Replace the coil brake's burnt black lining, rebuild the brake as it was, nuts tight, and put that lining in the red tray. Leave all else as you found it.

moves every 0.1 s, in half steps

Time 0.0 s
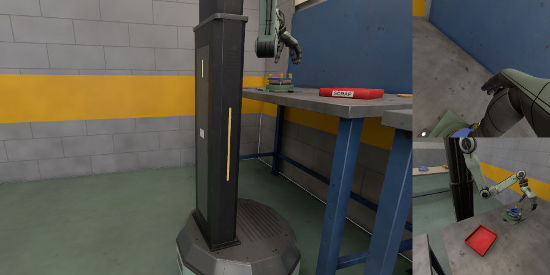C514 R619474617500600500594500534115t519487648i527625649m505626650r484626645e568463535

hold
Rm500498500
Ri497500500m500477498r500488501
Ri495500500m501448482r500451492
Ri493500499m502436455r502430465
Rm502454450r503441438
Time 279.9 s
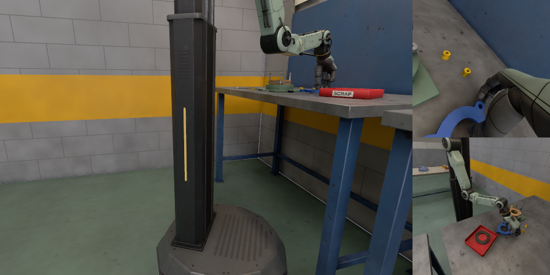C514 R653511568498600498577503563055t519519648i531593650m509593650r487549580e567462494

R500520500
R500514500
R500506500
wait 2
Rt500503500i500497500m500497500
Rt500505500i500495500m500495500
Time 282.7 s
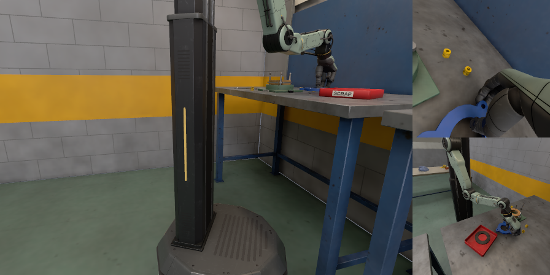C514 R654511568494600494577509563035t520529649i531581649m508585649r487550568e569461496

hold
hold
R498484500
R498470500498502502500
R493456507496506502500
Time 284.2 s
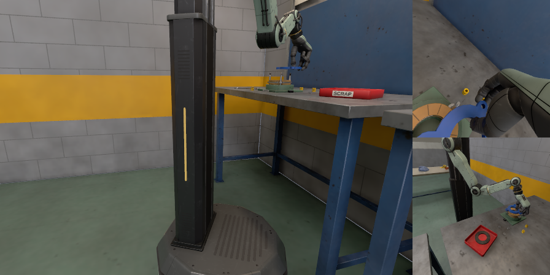C514 R628482598492600495590510542035t520529649i532581649m508585649r487551568e565454516

R456480551498512502500
R471502531498510504500
R487522514500508504500
R496526502
R500516498
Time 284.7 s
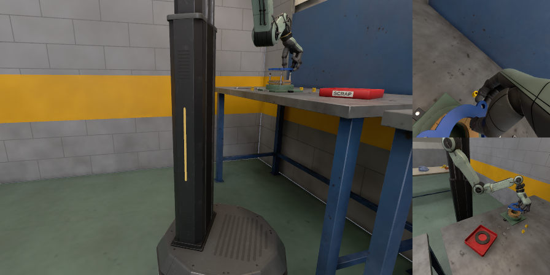C514 R621485606491599496593510534035t520529649i532581649m508585649r487551568e562452521

R500506498
Rt501539485m500483494r500501500
hold
hold
hold
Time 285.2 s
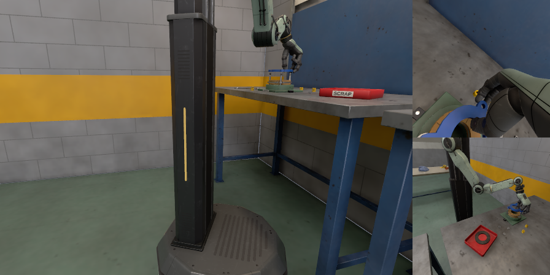C514 R621486606491600496593510535035t519529648i532581649m508586649r487552567e562453521

hold
R498492498
hold
hold
hold
R500496500498502502500
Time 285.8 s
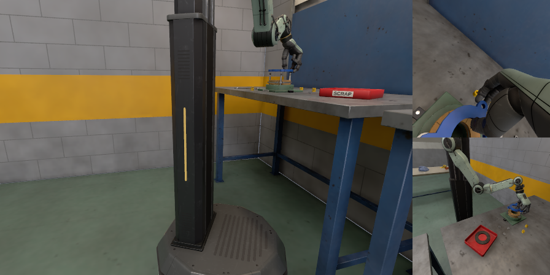C514 R621486606491600496593510534035t519529648i532581649m508586649r487552567e562453521

R500496500498504502500
R498498500498504502500
R498498498498502500500
R498500498
R500502498500502502500
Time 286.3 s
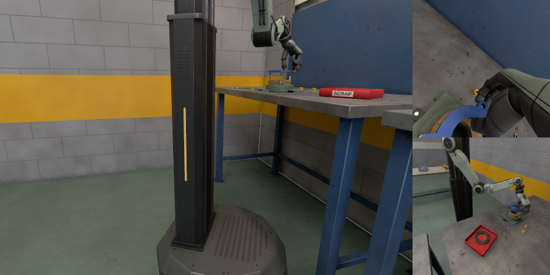C514 R621487606492600496594509532035t519529648i532581649m508586649r487552567e561452521

R500502500
R500502500
R500500500t504539485
R500500498
R500498498
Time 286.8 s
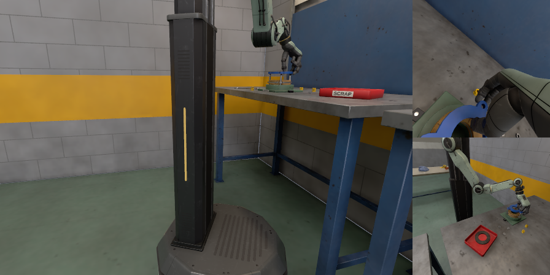C514 R621489606492600496594509532035t519529648i532581649m508586649r487552567e561453521

hold
hold
R500498498
R498504498
R498508498
R500508500
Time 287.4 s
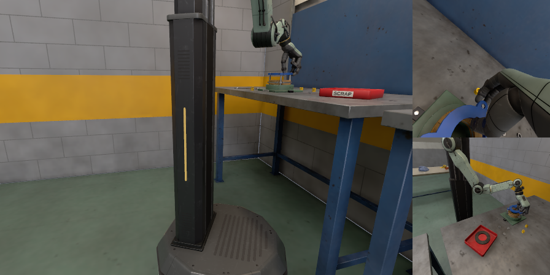C514 R621491606492600496594509532035t519529648i532581649m508586649r487552567e561453520

R500512500
R500516498
R500516498
R500514498
R500510498
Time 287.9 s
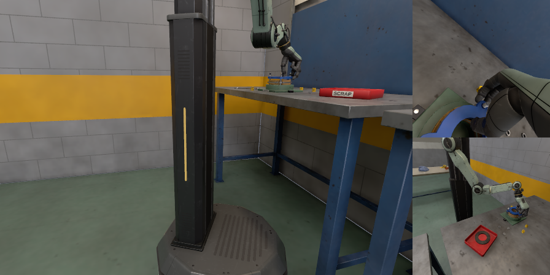C514 R621497606492600496594509532035t519529648i532581649m508586649r487552567e560454519

R500506500
hold
R498496498
hold
hold
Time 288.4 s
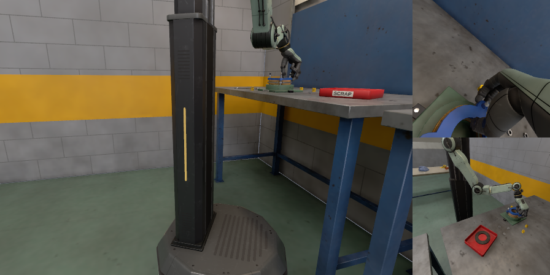C514 R621498606492600496594509532035t519529648i532581649m508586649r487552567e560454519

R500500500500500500500t503530490i497486496m500487496
Rt501510498i499495499m500495499
R500496498t500499500i500501500m500500501
Rm500501500
hold
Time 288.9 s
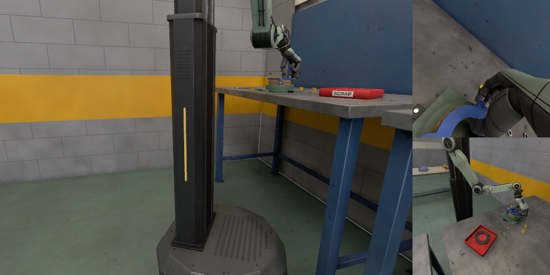C514 R621498606492600496594509532039t519526649i532582650m508587650r487552567e560454519

Rt500500499i500501500m500501499
Rt500498500i500503500m500502500
Rt500493500i500507500m500507500r500499503
Rt501492500i499508500m500508500r500499506
Rt501495500m500505500r500499506
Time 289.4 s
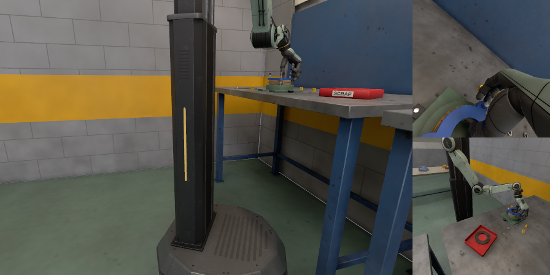C514 R621498606492600496594509532054t519520648i531590650m508595650r487551572e560454519

R500498500t500499500r500499506
R500486500t500501500m500498500r500498505
R500470498r500498505
R500454498t500501500m500497500
R500446500
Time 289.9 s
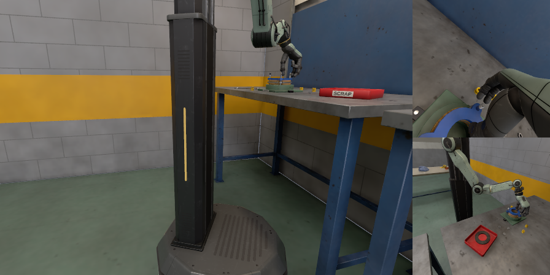C514 R621490606492600496594509532053t520520648i531592650m508593650r487548579e561453520

R500452502r500500501
R498464500
R498480500
R500494500
hold
hold
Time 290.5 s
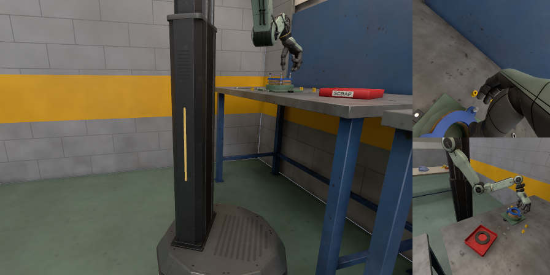C514 R621484606492600496594509532053t520520648i531592650m508592650r487548580e562452522

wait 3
R500500500
hold
hold
Rt500499501i500502501m500499500
Rt500492502i498510502m499489496
Rt500481502i495519502m499470476
Rt500473499i494527499m500463453
R500500500t500476497i493522497m501477454
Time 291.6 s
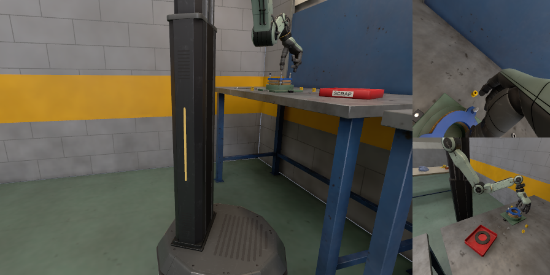C514 R621484606492600496594509532066t519502651i526613652m506561624r487548580e562452522

Rt500485497i493512496m501492468
hold
Rm500499493
hold
hold
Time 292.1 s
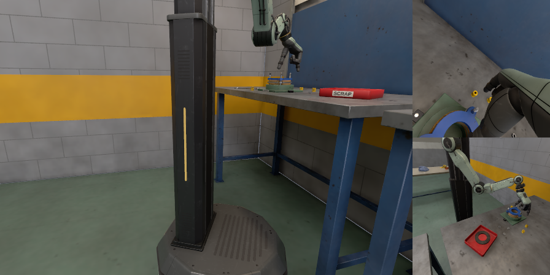C514 R621484606492600496594509532083t519487647i520625648m508553590r487548580e562452522

hold
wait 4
R500484500500498500500t500503501i500490502
R500466500500496500500t500507501i500486502
R500452500502494500500t500510501i500485501
R500444500502494500500t500510500i500489500
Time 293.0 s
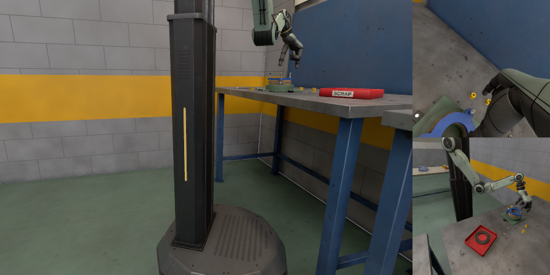C514 R621478606492600496594509534069t519494649i520611650m508553590r487548580e563451523

R500440500500494498500t500510500i500490499
R500442500500492498500t500510500i500490493
R504444502500490500500t500510500i501489487
R514446502500490498500t500510496i502490483
R531466507502488498500t500511489i502491488
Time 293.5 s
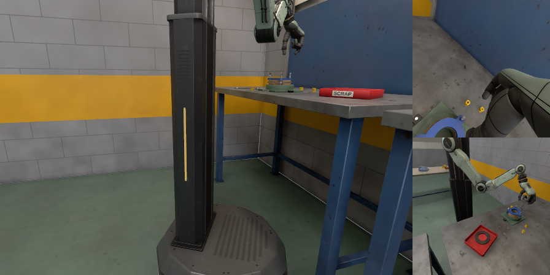C514 R622461607494600496591507542043t520510648i521592636m508553590r487548580e566447527

R544490511502486498500t502510484i502491494
R548514513502488498500t502509484i501497498
R546532511502490498500t502509490i501497499
R539540510502492498500t500510496i500497500
R537542510502494498500t499500502i500497499
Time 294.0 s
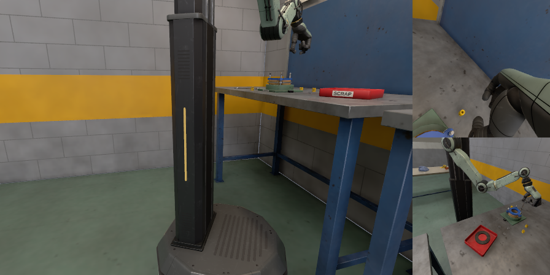C514 R635466610496600497586505551023t522526629i523584630m508553590r487548580e572445527

R535546510502494498500t500505500i501491497m500500497r500500497
R533550508504494498500t500497499i500499500m500499500r499500500
R529552507504492498500t501501498m500500501r500500501
R525554505502492498500t500503499
R521556504502494498500t501508498i501493498m500500499r500500499
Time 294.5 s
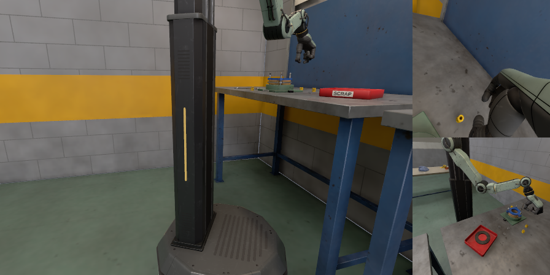C514 R644479612498600497582503557019t522528629i523581630m508553589r487548580e575444525

R514558502502494498500t500501500i500500501m501500500r500500499
R510560503502492500500t500501500i500500501m500500501r500500501
R506560501504492500500t500499501i499504501m500500501r500500501
R504558500504494498500
R500558498502494498500
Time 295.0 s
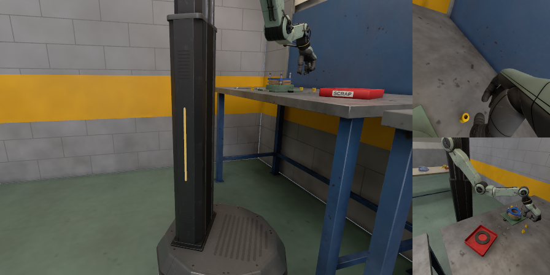C514 R647496613498600499578502563016t522532629i523581630m508552590r486548580e575446523

R498558498502494498500
R500558500502494498500
R500550500502494498500
R500536500502496500500
R500520498502498500500
